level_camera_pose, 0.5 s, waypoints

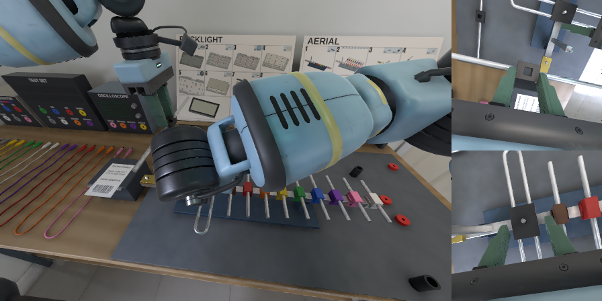R -38 311 225, 5 87 50, 99 1 -10, 51. L -140 175 313, 6 100 0, -11 1 -99, 31. Base. Camera 430, 0 67 75, 100 0 0
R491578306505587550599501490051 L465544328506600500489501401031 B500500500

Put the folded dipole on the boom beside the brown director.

R516562294492590542598499522051 L476546312549587495489500401000
